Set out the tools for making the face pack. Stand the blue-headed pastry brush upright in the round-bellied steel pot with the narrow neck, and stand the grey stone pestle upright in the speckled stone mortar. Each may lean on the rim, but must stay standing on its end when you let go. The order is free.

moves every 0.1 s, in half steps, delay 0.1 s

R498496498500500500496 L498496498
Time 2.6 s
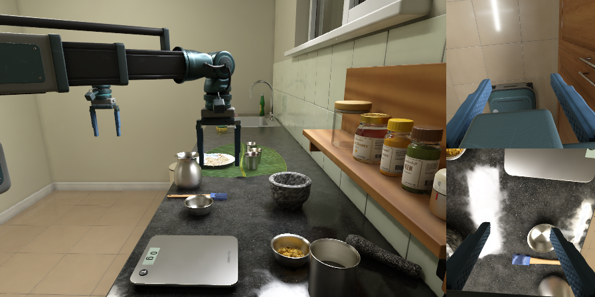C515 R496556419500600500400500506080e475493405 L384556519500600500600500493080e372493496

R506496495500496496500
R519496492497488490500
R535494487492482483500
R545492484490476479500
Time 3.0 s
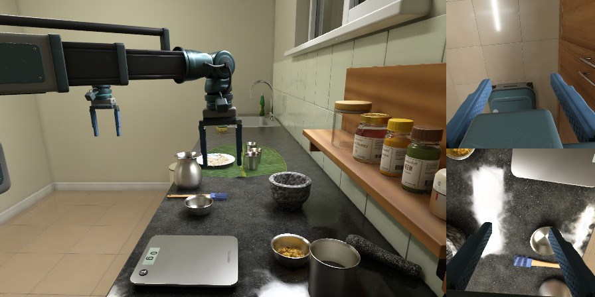C515 R500556418506600497400506499076e475493405 L384556519500600500600500493080e372493496

R549490483490474477500
R549486485490472477500
R549484485488472477500
R547482485486474477500
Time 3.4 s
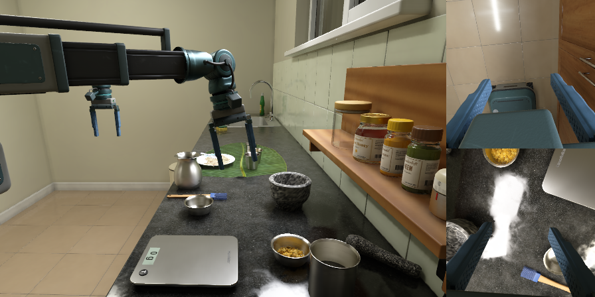C515 R511555415523597492405521478076e475493405 L384556519500600500600500493080e372493496

R545480486486474477500
R545478488484474479500
R543476488484474479500
R543474490484474479500
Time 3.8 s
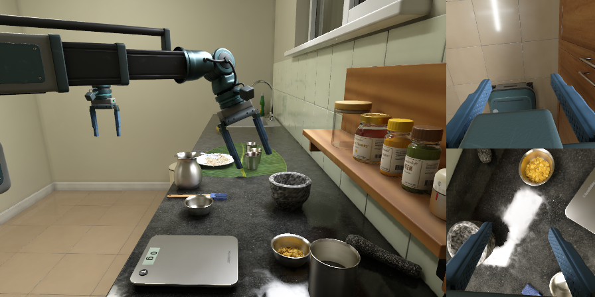C515 R520551413537592488413530460076e475494406 L384556519500600500600500493080e372493496

R539472490482472480500
R539470490480474482500
R537470492480474482500
R537468492480474482500
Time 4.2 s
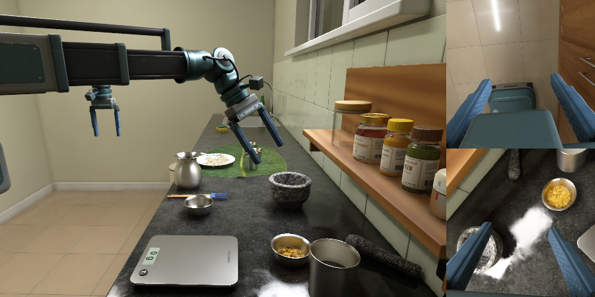C515 R528547411552584485427534440076e475493406 L384556519500600500600500493080e372493496

R536466495480474482500
R534466495478476482500
R532464497478476484500
R532464499476476484500
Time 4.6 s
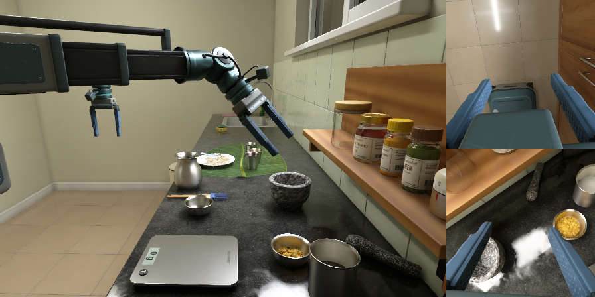C515 R536541410564575483444531423076e475493406 L384556519500600500600500493080e372493496

R530462499476476484500
R528462499476476484500
R526462501476478484500
R524460502474478484500
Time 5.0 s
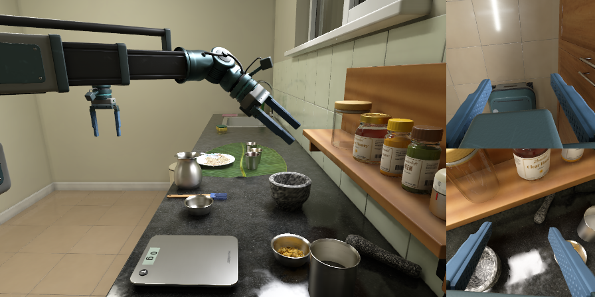C515 R543534411575564484462521410076e475493406 L384556519500600500600500493080e372493496

R522460504474478484500
R521460506474478484500
R519464506477480486500
R513470505481486490500
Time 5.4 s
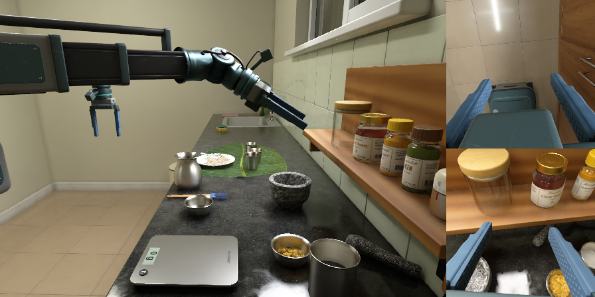C515 R548527412584553485479507403076e475493407 L384556519500600500600500493080e372493496

R506480501487492493500
R502488500
hold
hold
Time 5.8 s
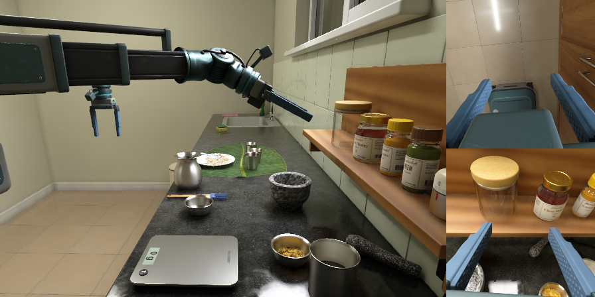C515 R550524413586548486484500401076e475493407 L384556519500600500600500493080e372493496

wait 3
R498500498 L498502498
R498508498e500512500 L498508498e500512500
R498518498e500522500 L498518498e500522500
R498526498e500530498 L498526498e500530500
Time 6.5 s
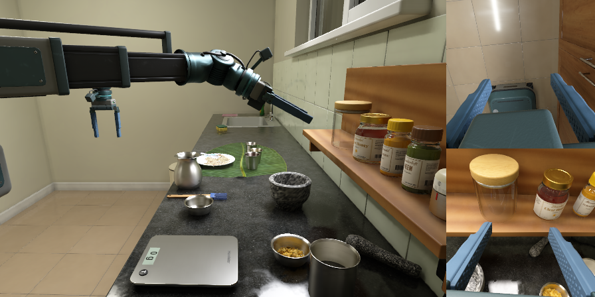C515 R550526413586548486484500401076e475495407 L384558519500600500600500493080e372495496

R498534496e500538498 L498536498e500538500
R496542496e500544498 L498544498e500544500
R496550498e502546500 L498550498e500546500
R498556498e506546499 L498556498e500546500
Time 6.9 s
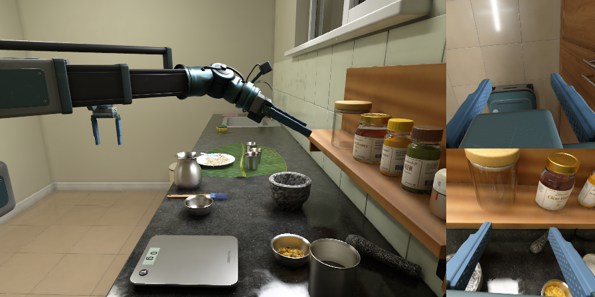C515 R550534413586549486484500401076e475502407 L384567519500600500600500493080e372502496

R498552498e504546500 L498556498e500546500
R498546498e502546500 L498554498e500546500
R498546498e500546500 L498556498e500546500
R498546498e502546500 L498554498e500546500
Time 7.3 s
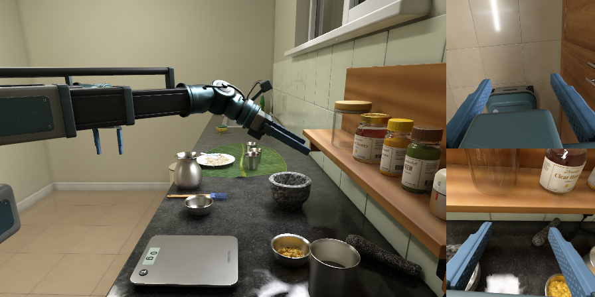C515 R550545413586550486484500401076e476512407 L384577519500600500600500493080e372512496

R498546498e500546500 L498554498e500546500
R498546498e500546500 L498554498e500546500
R498546498e500546500 L498554498e500546500
R498546498e500546498 L498554498e500546500
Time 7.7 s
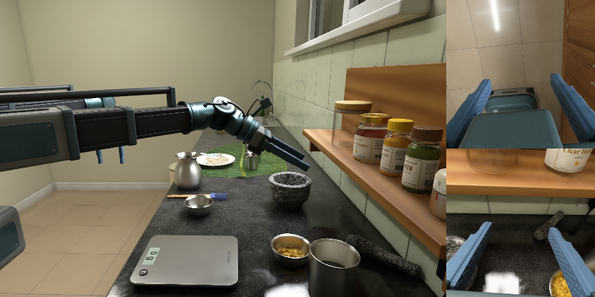C515 R550555413586550486484500401076e476522407 L384587519500600500600500493080e372522496

R498546498e500546498 L498554498e500546500
R498546498e500546498 L498554498e500546500
R498546498e500546498 L498554498e500546500
R498550498e502546498 L498556498e500546500
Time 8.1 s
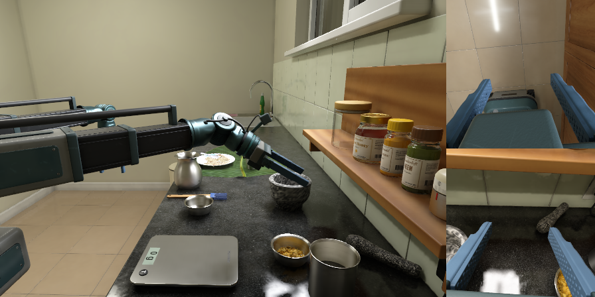C515 R550565413586550486484500401076e476532407 L384597519500600500600500493080e372532496

R498548498e502546498 L498556498e500546500
R498546498e500546498 L498554498e500546500
R496546498e500546498 L498556498e500546500
R498546498e500546498 L498554498e500546500
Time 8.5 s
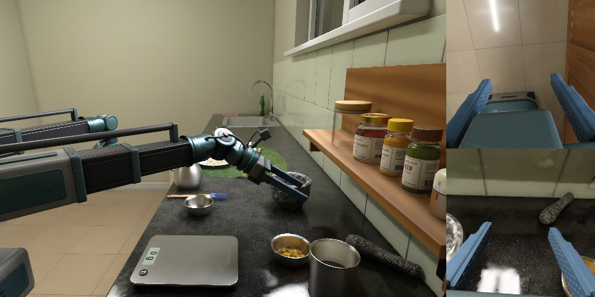C515 R550575413586550486484500401076e476542407 L384607519500600500600500493080e372542496

R498548498e502546500 L500556498e500546500
R498546498e500546500 L500554498e500546500
R498546498e500546498 L498554498e500546500
R498546498e500546498 L498556498e500546500
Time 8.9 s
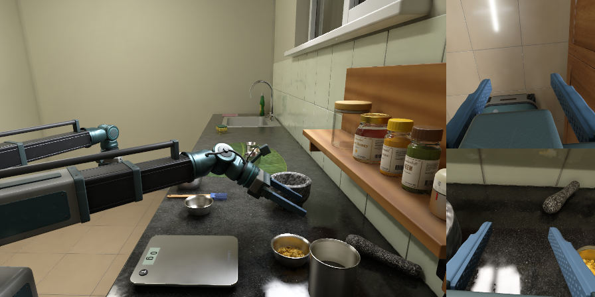C515 R550585413586550486484500401076e476552407 L384617519500600500600500493080e372552496

R498546498e500546498 L498554498e500546500
R498542498e500546498 L498550498e500546500
R498534498e496546498 L498542498e500546500
R498524498e498534498 L498530498e500534500
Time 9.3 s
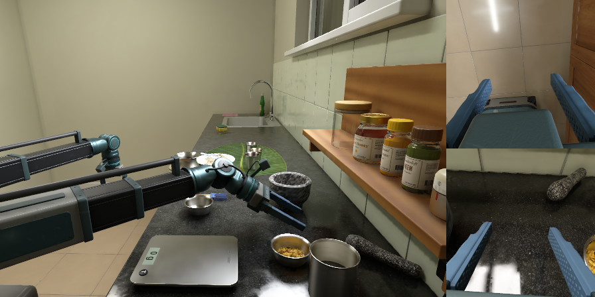C515 R550596413586549486484500401076e475565407 L384628519500600500600500493080e372565496

R498512498e500518500 L498514498e500518500
R498502498e500506500 L498502498e500506500
hold
hold
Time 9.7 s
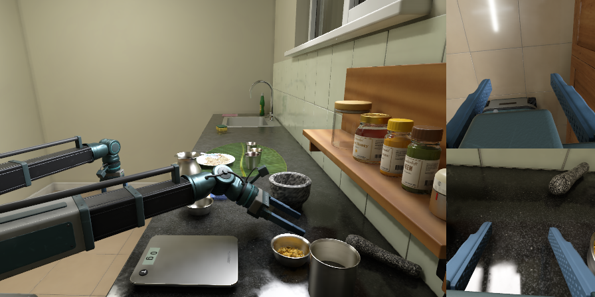C515 R550598413586548486484500401076e475567407 L384630519500600500600500493080e372567496

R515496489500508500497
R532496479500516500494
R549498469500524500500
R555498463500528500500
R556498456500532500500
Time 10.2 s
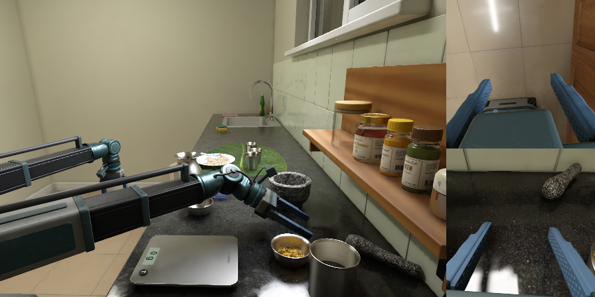C515 R556598409584549477474500403076e482567409 L384630519500600500600500493080e372567496

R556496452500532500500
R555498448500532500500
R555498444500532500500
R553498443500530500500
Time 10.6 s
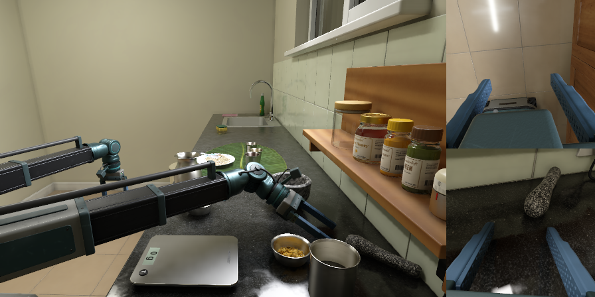C515 R568599400577549459453500412070e499567412 L384630519500600500600500493080e372567496

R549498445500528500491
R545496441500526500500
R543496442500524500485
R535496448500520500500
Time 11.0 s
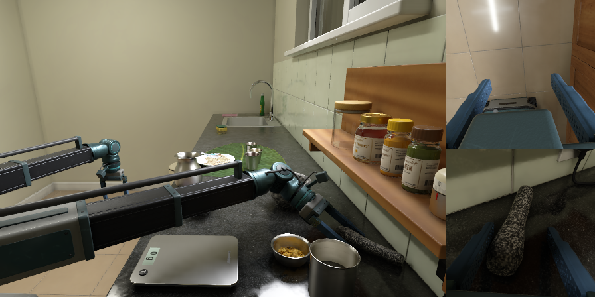C515 R579599389567550445436500423070e515567411 L384630519500600500600500493080e372567496

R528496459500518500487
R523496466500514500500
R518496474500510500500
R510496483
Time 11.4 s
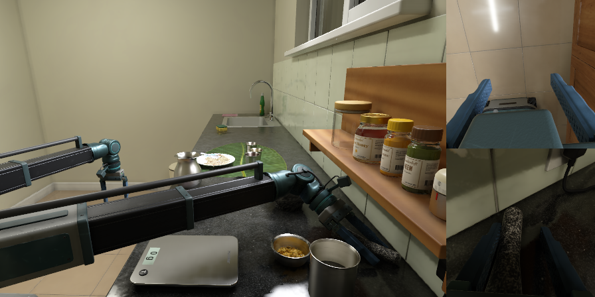C515 R587599379558550436426500433052e528567408 L384630519500600500600500493080e372567496

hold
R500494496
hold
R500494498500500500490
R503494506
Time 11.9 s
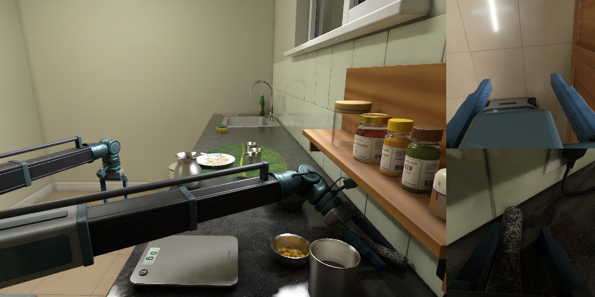C515 R587600378557551436425500434052e529567408 L384630519500600500600500493080e372567496

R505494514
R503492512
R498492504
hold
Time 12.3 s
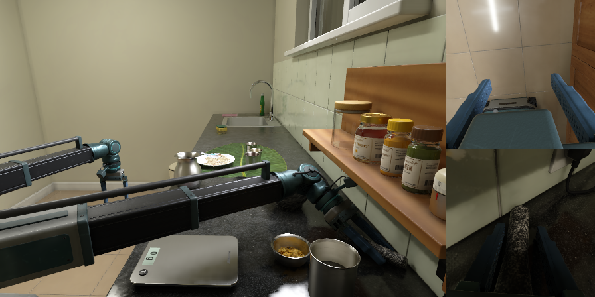C515 R588600380557551435425500434042e530567410 L384630519500600500600500493080e372567496

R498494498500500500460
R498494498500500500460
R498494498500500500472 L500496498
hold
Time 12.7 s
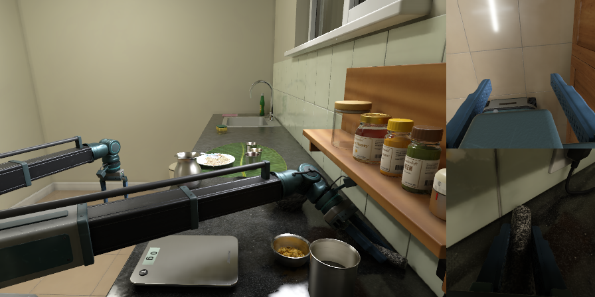C515 R588600380557551435425500434026e530567410 L384630519500600500600500493080e372567496

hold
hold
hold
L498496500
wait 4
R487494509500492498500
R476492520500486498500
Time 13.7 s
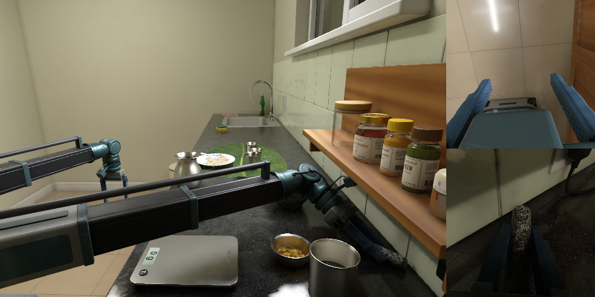C515 R588600380557551435425500434026e530567410 L384630519500600500600500493080e372567496

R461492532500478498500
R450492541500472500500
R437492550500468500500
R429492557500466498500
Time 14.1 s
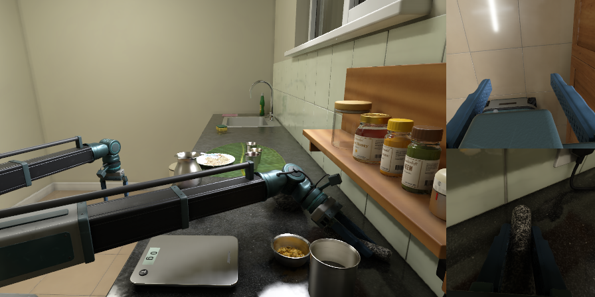C515 R582599386566550444435500424026e517567410 L384630519500600500600500493080e372567496

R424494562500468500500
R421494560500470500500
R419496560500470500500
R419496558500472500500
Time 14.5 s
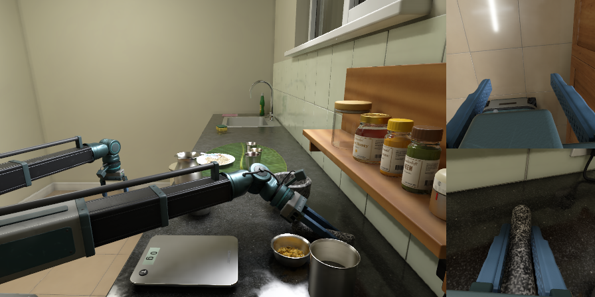C515 R564599401579549463457500410026e491567410 L384630519500600500600500493080e372567496

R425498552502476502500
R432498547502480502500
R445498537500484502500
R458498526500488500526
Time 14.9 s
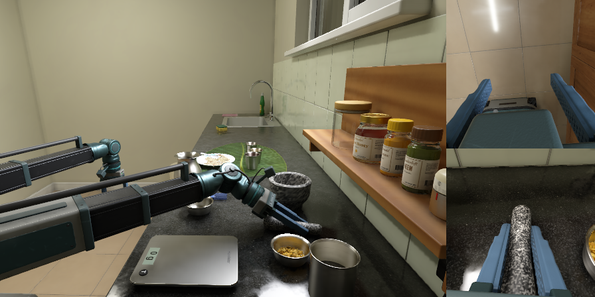C515 R551599411583550476472500404026e478567411 L384630519500600500600500493080e372567496

R475496514
hold
hold
hold
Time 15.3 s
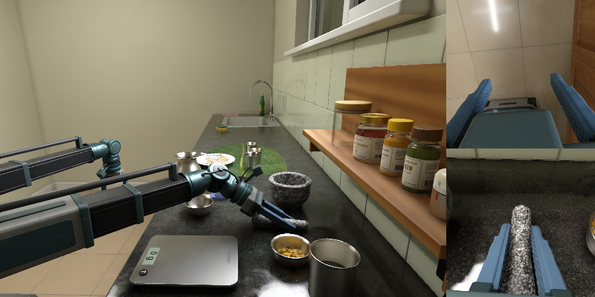C515 R545599415584550480477500403039e473567411 L384630519500600500600500493080e372567496

hold
hold
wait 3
R498496496
R497496494
